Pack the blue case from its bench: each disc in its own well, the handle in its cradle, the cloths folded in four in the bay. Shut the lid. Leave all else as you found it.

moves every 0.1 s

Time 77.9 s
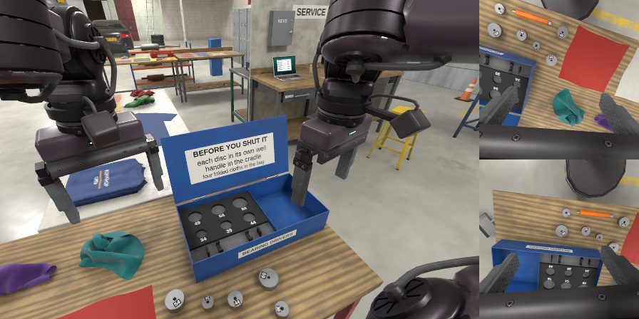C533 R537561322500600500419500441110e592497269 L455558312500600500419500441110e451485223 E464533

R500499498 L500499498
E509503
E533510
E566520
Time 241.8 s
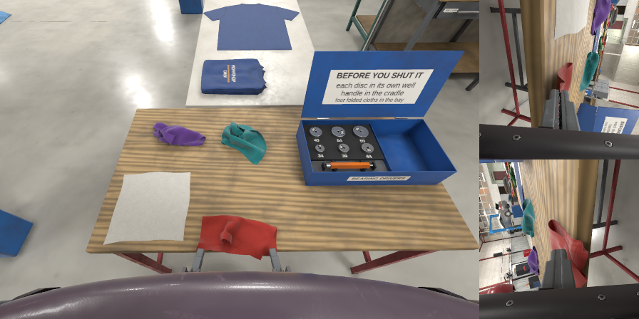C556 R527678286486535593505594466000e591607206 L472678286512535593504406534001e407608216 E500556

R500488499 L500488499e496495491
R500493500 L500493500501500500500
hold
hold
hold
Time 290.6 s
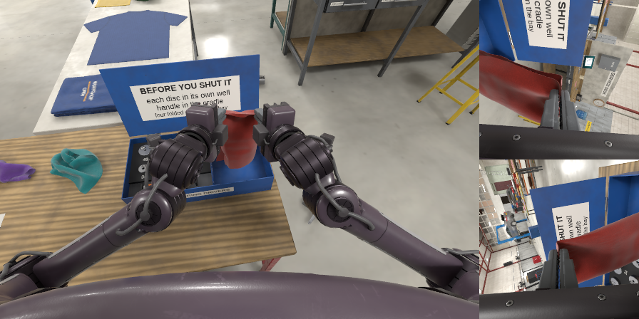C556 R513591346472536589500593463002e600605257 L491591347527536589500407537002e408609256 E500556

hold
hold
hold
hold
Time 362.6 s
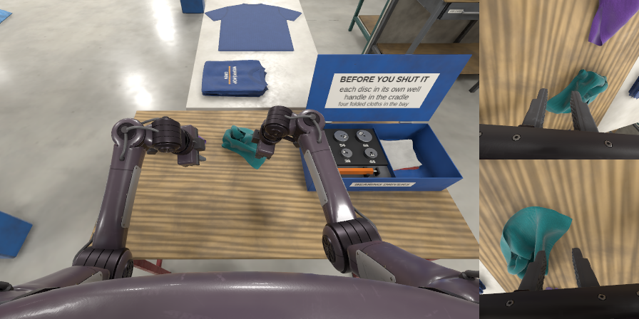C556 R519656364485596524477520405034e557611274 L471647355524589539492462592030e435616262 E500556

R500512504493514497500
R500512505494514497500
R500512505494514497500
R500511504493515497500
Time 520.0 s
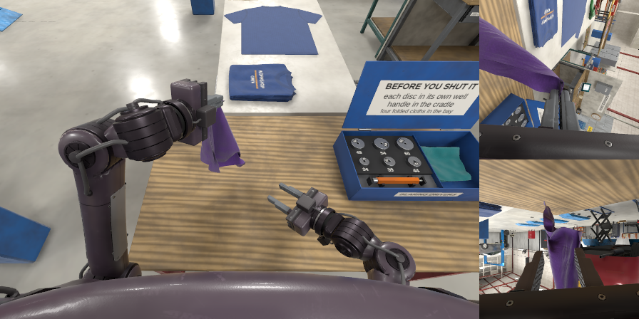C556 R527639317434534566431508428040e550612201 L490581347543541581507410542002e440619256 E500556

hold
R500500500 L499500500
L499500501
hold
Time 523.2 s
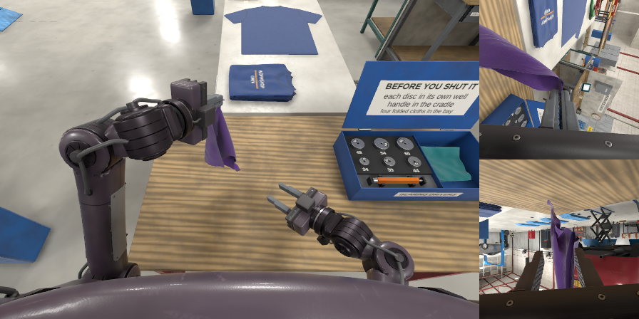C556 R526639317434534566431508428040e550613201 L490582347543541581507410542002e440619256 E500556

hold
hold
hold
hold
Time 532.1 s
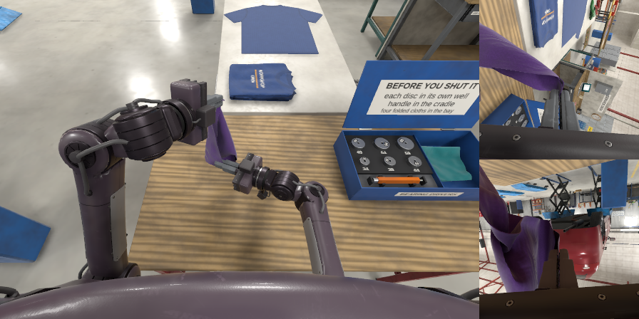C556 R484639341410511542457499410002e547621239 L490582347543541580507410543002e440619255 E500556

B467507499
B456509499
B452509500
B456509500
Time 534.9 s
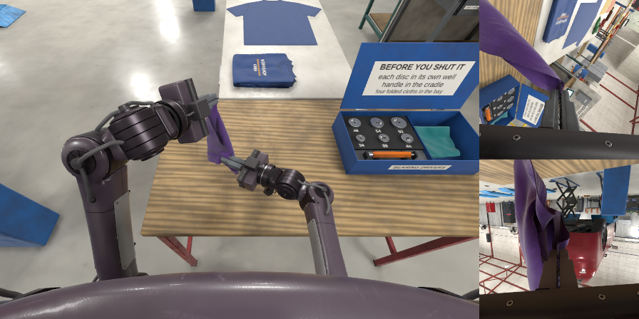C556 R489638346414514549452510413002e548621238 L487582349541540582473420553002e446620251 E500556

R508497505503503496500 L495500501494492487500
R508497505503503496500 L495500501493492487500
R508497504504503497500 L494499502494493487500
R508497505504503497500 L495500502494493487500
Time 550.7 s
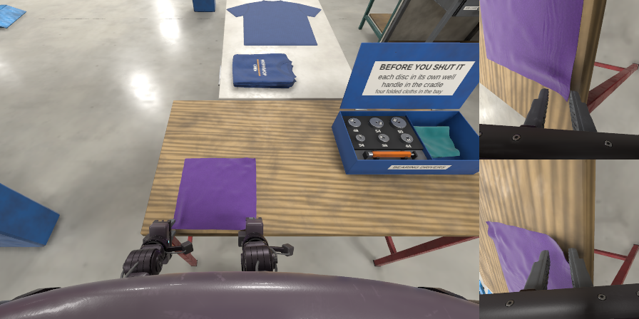C556 R512678306500577564500564423032e573617216 L446678305500577564500564423035e453602186 E500556

R503483496496493499500 L498481496497505504500
R504479501494491499500 L497477502495508506500
R504477505492489499500 L496474507494510507500
R504481505492489499500 L497478510494511508500
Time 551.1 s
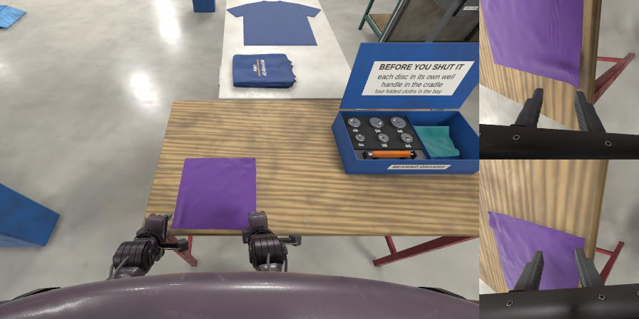C556 R513669307493582556512557418042e578616218 L445668306500581559486558420042e449602186 E500556

R502490503494491500500 L498486510495513507500
R501495502496493500500 L499492509495514506500
R501496500496493499500 L499494508495514506500
R501497500496493499500 L499495510496514507500
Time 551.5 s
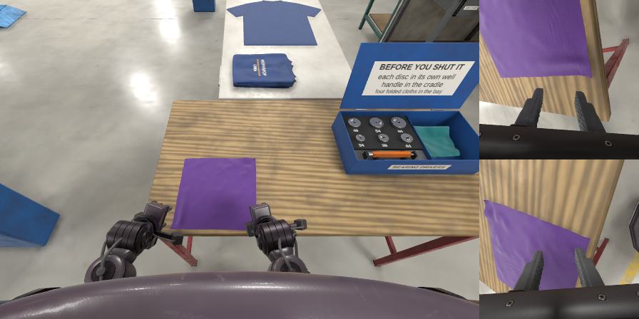C556 R514666308487587548523550416042e581616218 L444664310503585552464549421042e443607192 E500556

R501497501496494499500 L499496511496514507500
R501497502496494500500 L499496512495514506500
R502497502497493500500 L499495512495514506500
R502497501496493499500 L499495512495514507500
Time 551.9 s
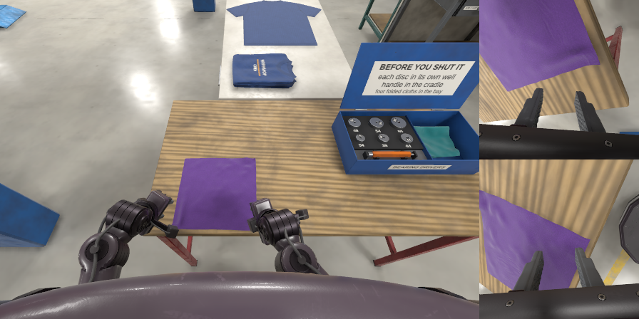C556 R515665309483590541532545416042e577616214 L444662315505589545442539428042e443613202 E500556

R502497501496494499500 L499495512495514507500
R502498501496494499500 L499495512496514506500
R502498501496493499500 L499496512496514506500
R502498501497493500500 L500496512495514506500
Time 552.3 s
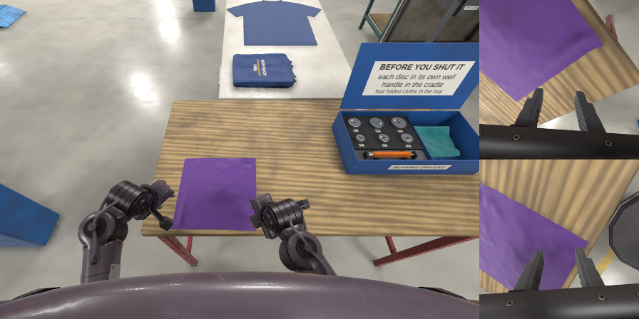C556 R515664309481592534541538417042e569617212 L443660321504593538424528441042e447618214 E500556

R501498501497494500500 L499495512495513506500
R501498501496494499500 L499496512495513507500
R501498501496493499500 L499496512495514507500
R501498501496493499500 L499496513496514506500
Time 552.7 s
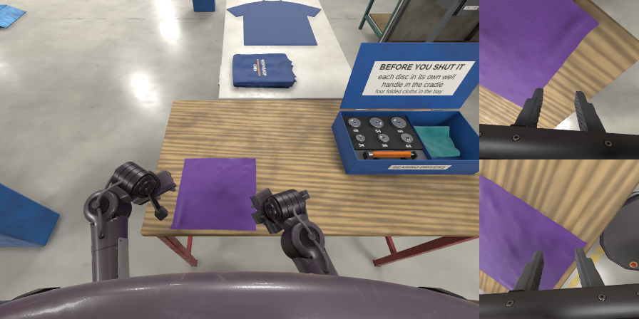C556 R516663310479594526550533420042e559617211 L442659327502595530411515457042e452621227 E500556

R501498501496494499500 L500496514496514505500
R501498502497494499500 L500497516497515505500
R500498502497494499500 L501498520498516503500
R500499501497494499500 L502498523498516502500
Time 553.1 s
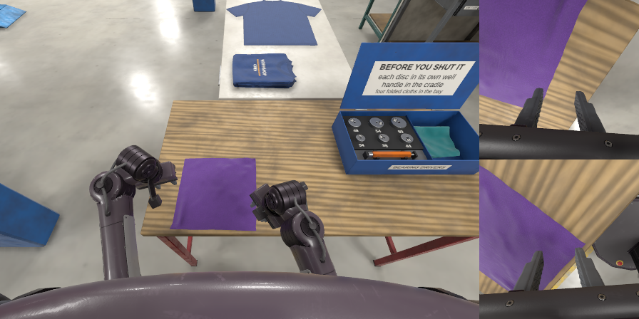C556 R516663311478596519558528423042e552618214 L442658335502597525403507478042e454621239 E500556

R500499502498494499500 L503498524498516501500
R499498502498494499500 L502498523499516501500
R498499501497494498500 L502499522499516502500
R498499500498494498500 L502499522498515502500
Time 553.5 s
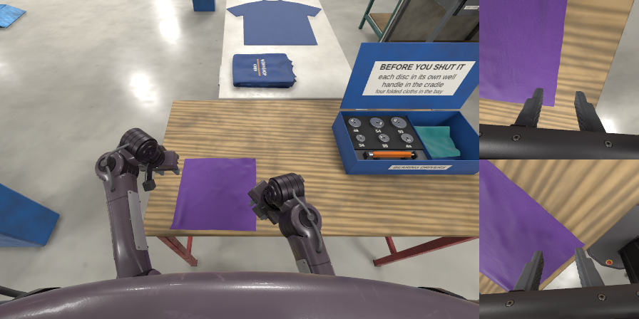C556 R515663312479597513565524428042e549619218 L443658345506598521400505503042e454619252 E500556

R499499501498493499500 L502499523498515501500
R499500501497494499500 L502499522499515501500
R498500501498494499500 L502499521499515501500
R499499500498495499500 L501498517499512501500
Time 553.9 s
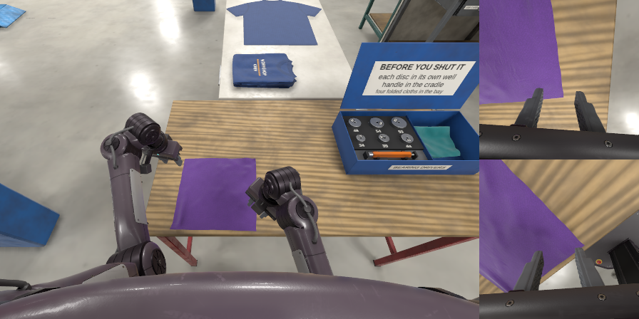C556 R515663313479598507572520434042e547619221 L444658355508598516404504526042e451616265 E500556

R500499500498497499500 L501498512499509501500
L501499506500505501500
R500499499500499500500 L501498501
hold
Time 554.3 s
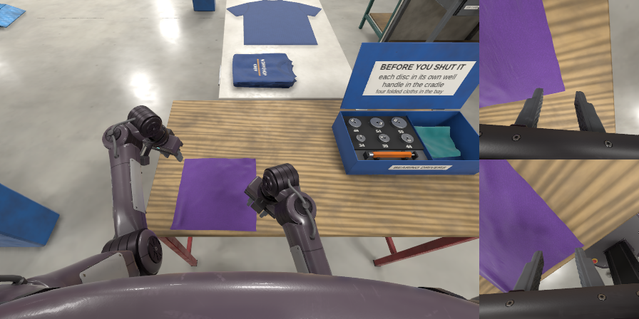C556 R514663313480598505575518436042e546620222 L444658359509599515406503534042e450614269 E500556

hold
R501500499
hold
R499500499500499500504 L502500500500500500504
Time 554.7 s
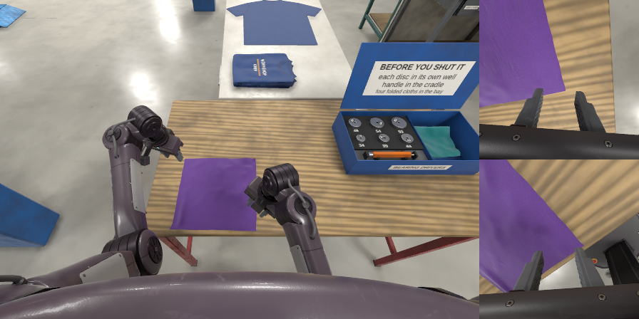C556 R514663313480598505575518436042e546620223 L444658359509598515406503534042e449614269 E500556

R495501498500497499500 L506502501499499500500
R489503498501494498500 L512505502499497501500
R483506498501490497500 L520508504498495501500
R478508497500487496500 L525510505497494501500
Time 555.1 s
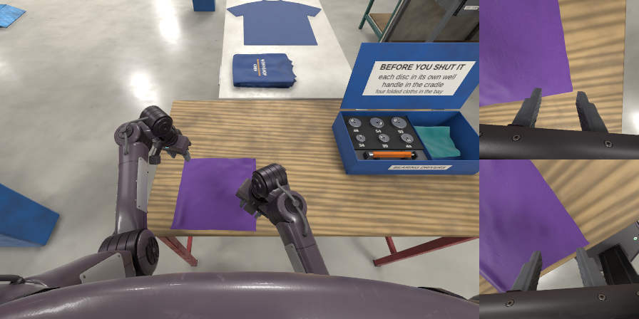C556 R508665313483599503583516446046e548620226 L451661361507599512404503529046e448614270 E500556

R476509496500486496500 L528511506497493501500
R475509497501485496500 L530513506497492501500
R473509497501484496500 L530513506496492501500
R473509496500484495500 L530512506496492501500
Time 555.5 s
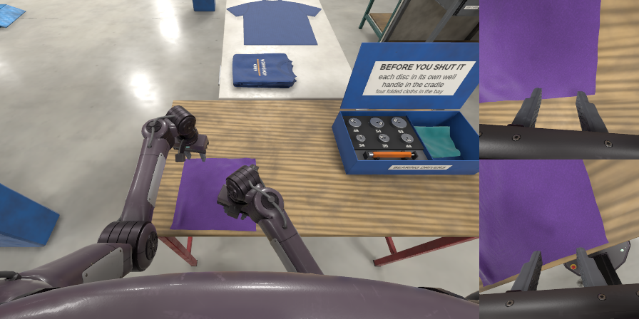C556 R496669311490600501594510467046e550621234 L464667364504600507401502517046e447611274 E500556

R473509497500484495500 L531512507497492501500
R474509497501485496500 L530512507497492502500e506485521
R474508497501485496500 L529512506497493501500e509483522
R476508497500486496500 L527511505497493501500e511483521
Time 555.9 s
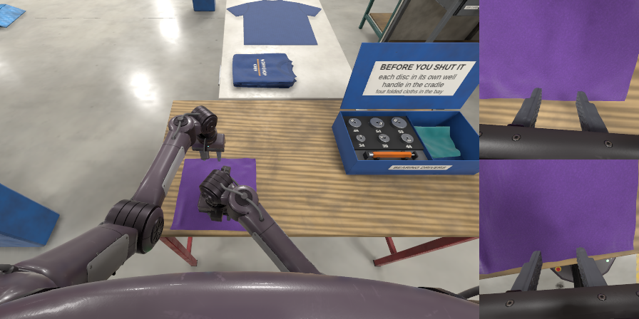C556 R485674310498600500600502491046e548621243 L477673367501600502400501505046e450606282 E500556

R482507498500489497500 L520509503498494501500e510485517
R489508498500492499500 L513508502499496500500
R494509498501496500500 L508509500
R497511498 L504511499500500500500
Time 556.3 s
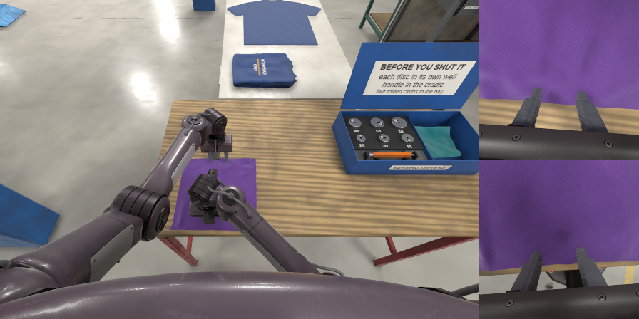C556 R480678310500600500600500500046e546620248 L482678369500600500400500500046e454601287 E500556

R500512499 L502512499
R501512499 L501512499
R501512499 L501511499
R500510499 L500509498
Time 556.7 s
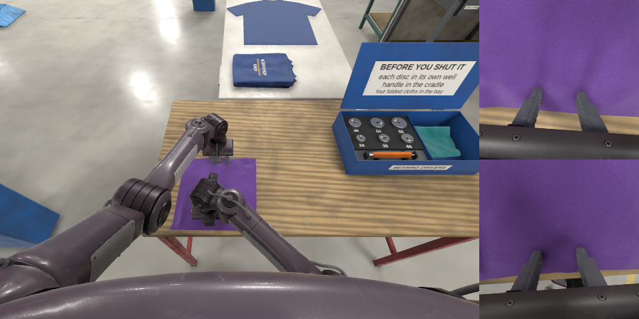C556 R480683310500600500600500500046e546619249 L482684369500600500400500500046e455598289 E500556

R501506499 L500504498
hold
hold
R501502499499500500494 L500503497500500500494
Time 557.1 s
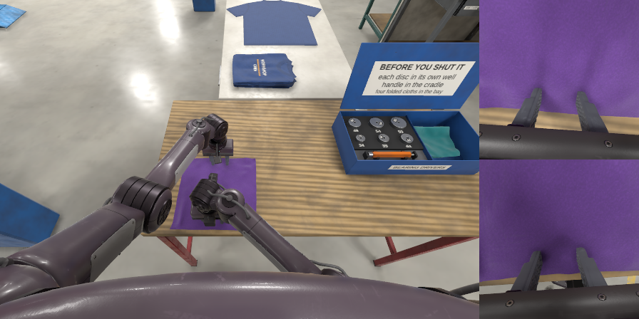C556 R480684311500600500600500500046e546619250 L482684370500600500400500500046e455598290 E500556

hold
hold
hold
hold
hold
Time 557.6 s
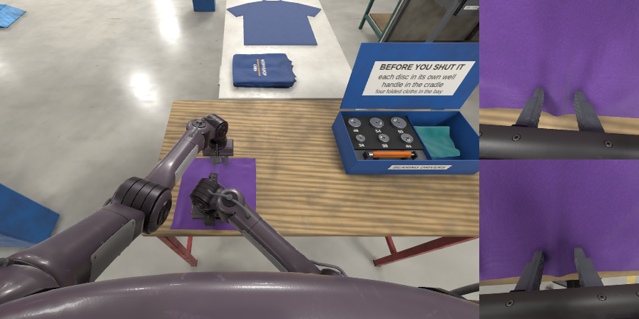C556 R480684311500600500600500500040e546619250 L482684370500600501400500500040e455598290 E500556

R501502499500500500496 L499503497499500500496
hold
R501502499500500500494 L499503497500500500494
hold
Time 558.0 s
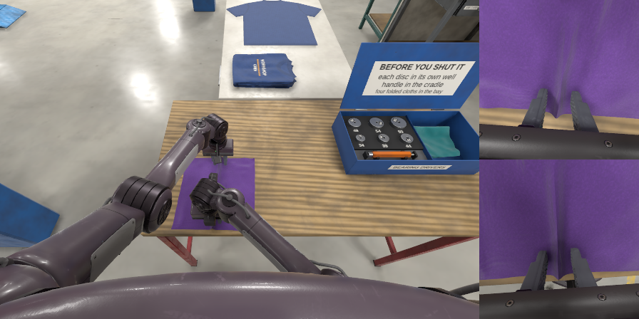C556 R480684311500600500600500500030e546619250 L482684370500600501400500500030e455598290 E500556

hold
hold
R500502499500500500496 L499503497499500500496
hold
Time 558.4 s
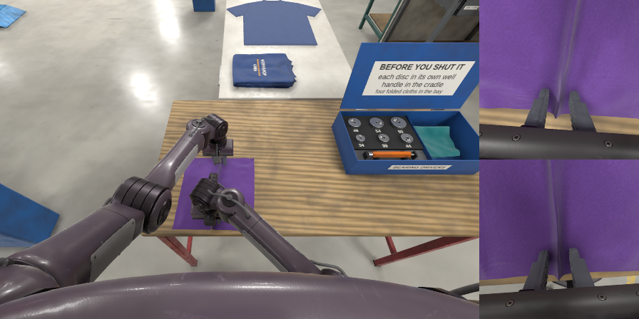C556 R480684311500600500600500500026e546619251 L482684370500600500400500500026e455598290 E500556

R500502499500500500495 L500503497500499500495
hold
L499503497499500500500
hold
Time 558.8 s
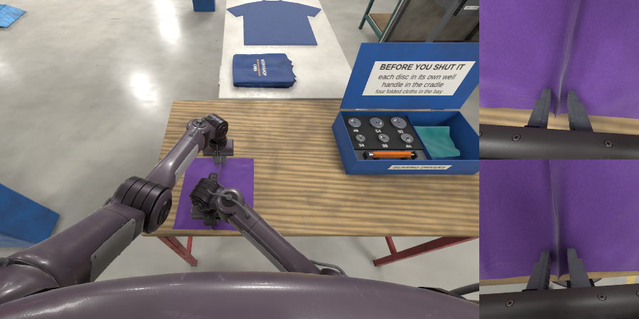C556 R480684311500600500600500500022e546619251 L482684370500600500400500500022e455597291 E500556

R501502499500500500496 L499503497500500500495
hold
R501502499500500500494 L499503496499500500495
hold
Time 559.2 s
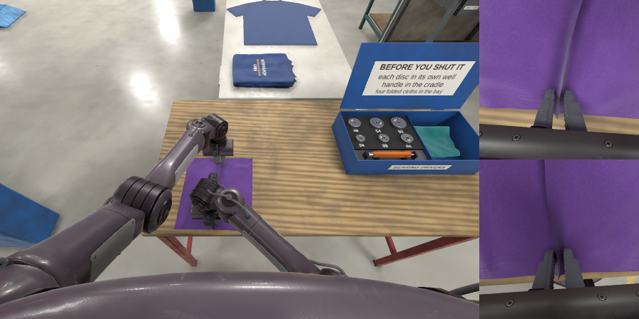C556 R480684311500600500600500500012e546619251 L482684370500600500400500500012e455598291 E500556

hold
hold
R501502499500500500497 L499503496500500500497
hold
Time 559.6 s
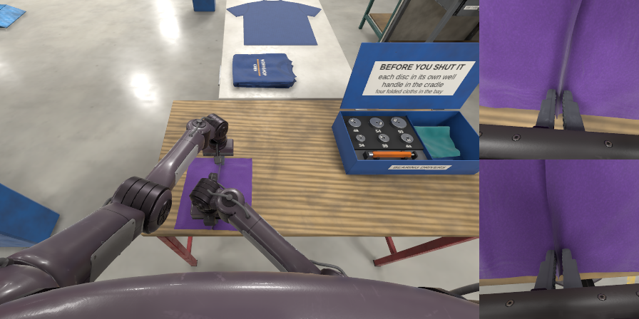C556 R480684311500600500600500500008e546619250 L482684370500600501400500500009e455598290 E500556

R500502499500500500495 L499503497499500500495
hold
hold
hold
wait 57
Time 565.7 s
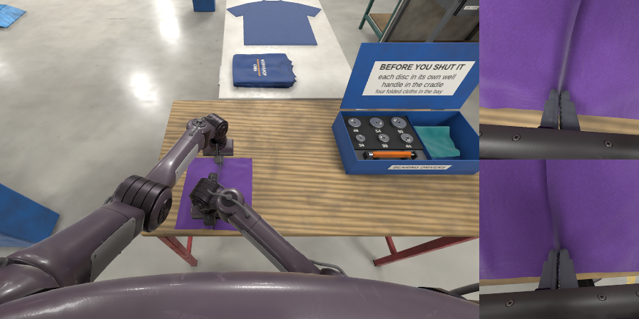C556 R479684311500600500600500500002e546619251 L482684370500600500400500500002e455597291 E500556

Le499495505
Le497490509
Le498487511
Le500484512
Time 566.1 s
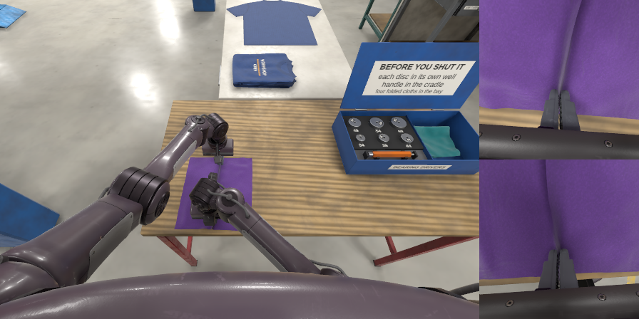C556 R479684311500600500600500500002e546619251 L482683370500600500400500500002e454594294 E500556

Le502483512
Le504482512
Le507481512
Le510479511
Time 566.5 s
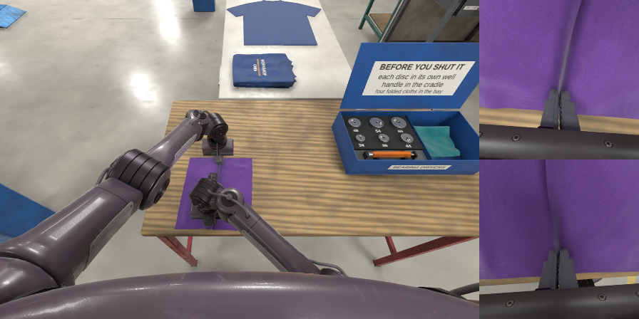C556 R479684311500600500600500500002e546619251 L482684370500600500400500500002e455587299 E500556

Le513479510
Le509485507
hold
Re500498509
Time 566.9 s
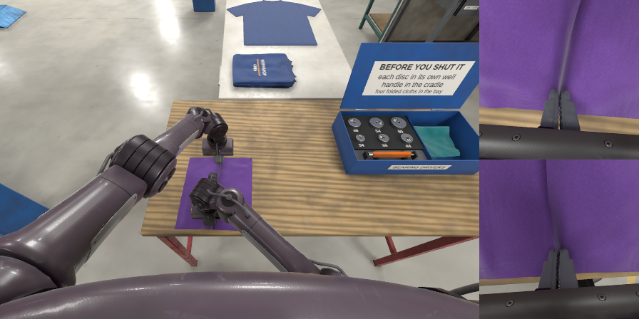C556 R479684311500600500600500500002e545619251 L482684370500600500400500500002e459581302 E500556

Re500497514
Re500497514
Re499496515
Re499495517
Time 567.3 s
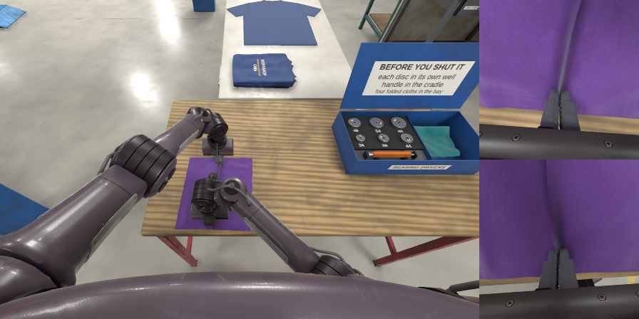C556 R479684311500600500600500500002e546618257 L482684370500600500400500500002e459581302 E500556

Re500494518
Re500493520
Re501492522
Re502490524
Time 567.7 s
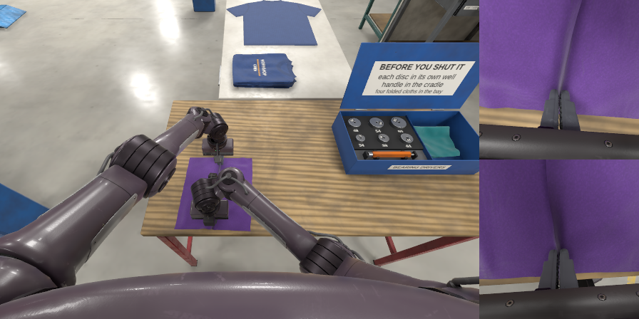C556 R479684311500600500600500500002e546615264 L482684370500600500400500500002e459581302 E500556

Re503488526
Re504487527
Re505485528
Re505484527
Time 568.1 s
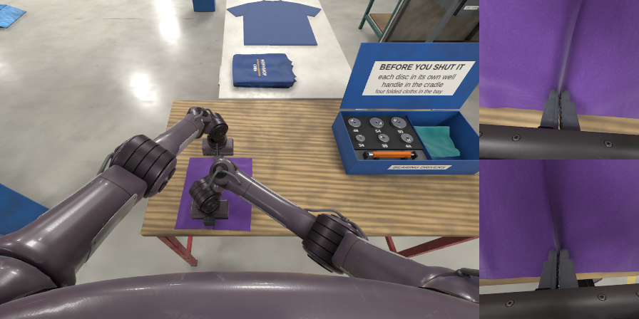C556 R479684311500600500600500501002e547610275 L482684370500600500400500500002e459581302 E500556

Re504482526
R501502499e503481526
Re502480525 L499502495
Re500479523
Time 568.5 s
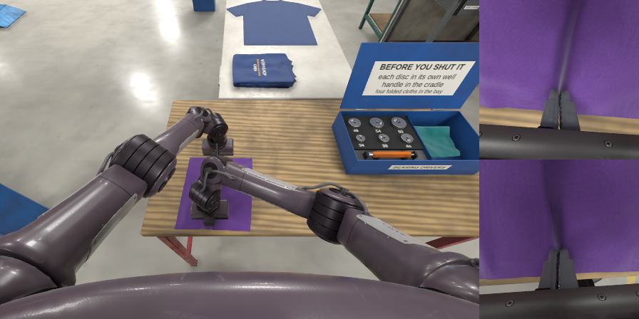C556 R479684310500600500600500500002e549602286 L482684370500600500400500500002e459581301 E500556

Re498478522
Re497477521
Re495476519
Re493475517
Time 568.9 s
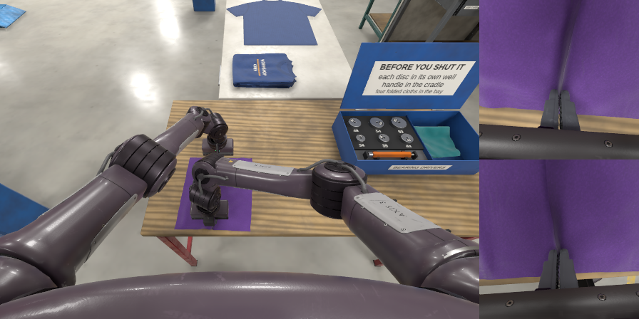C556 R479684310500600500600500500002e548592295 L482684370500600500400500500002e459581301 E500556

R501498498e495481513 L498498495
R500491498e499489507 L497491495500500500500
R499482498 L496481497
R499475497 L495473495
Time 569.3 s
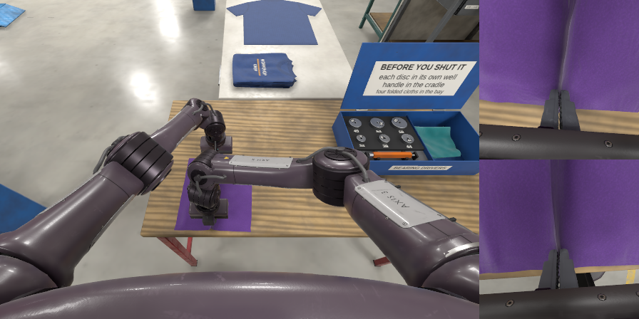C556 R479679309500600500600500500002e548586298 L481679369500600500400500500002e458580301 E500556

R499472496e501487508 L494470493
R498472496e498482510 L493470492
R497472497e496478511 L492471494
R495473498e493477510 L492472495
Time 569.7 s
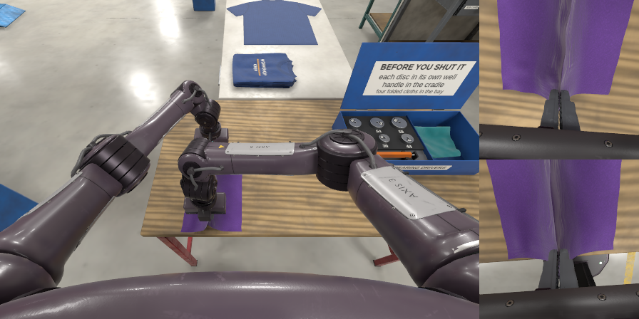C556 R478666309500600500600500500002e549578303 L478666368500600500400500500002e446582302 E500556

R493474497e491477508 L491473496
R491474496e489477507 L491473496
R493479497e490481505 L496475500502500500500e491482509
R495486498e493487503 L501482502e492470512
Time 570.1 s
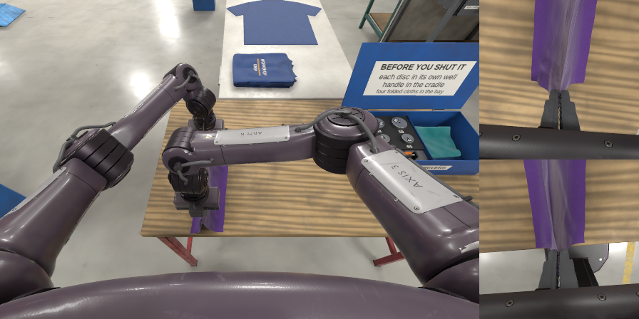C556 R474656308500600500600500500002e545569306 L476656368500600502400500500002e439579303 E500556

R498490499e495491502 L496490497499500500500e492465512
R498491498e495492501 L492494493e492475509
R497491498e495492502 L492492494e495486505
R497491497e495492501 L495491495499500500500
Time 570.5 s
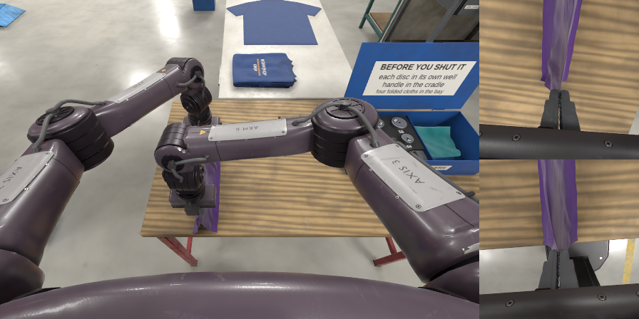C556 R473652307500600500600500500002e543564306 L472652366500600501400500500002e433568306 E500556

R496489498e494486502 L496488496
R496487498e493483502 L496487497e498490503
R498490498e495489501 L498491498e500490503
L500496498
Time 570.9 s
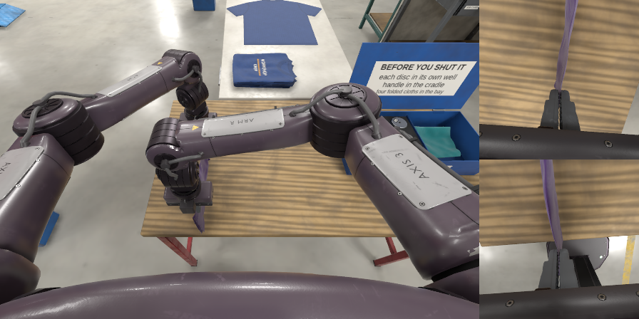C556 R471648307500600500600500500002e541559307 L471648366500600500400500500002e431565306 E500556

hold
hold
hold
hold
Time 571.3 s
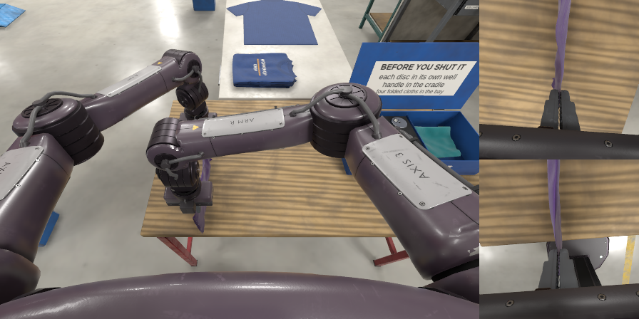C556 R471648307500600500600500500002e541559307 L471648366500600500400500500002e431564306 E500556

L501499497
L502499497
hold
hold
